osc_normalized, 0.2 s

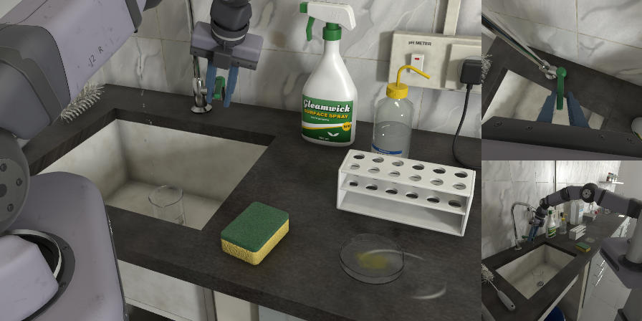R 420 551 925, -6 41 -91, 86 -45 -26, 26. Camera 172 -354 1346, 26 81 -53, 94 -34 -6

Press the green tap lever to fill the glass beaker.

[0.018, -0.003, 0.001, 0.000, 0.000, 0.000, 0.61]
